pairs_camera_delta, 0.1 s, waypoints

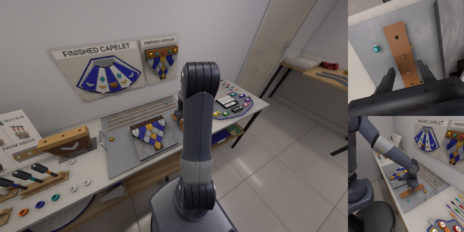R 59 45 819, -1 70 71, -88 33 -34, 54. Base. Camera 675, 0 -70 -72

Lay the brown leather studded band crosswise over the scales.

position x=+4 y=+1 z=+2 rotation rx=+0.3 ry=+0.1 rz=-0.1 | base forward=+0 left=+0 turn_left=+0.0
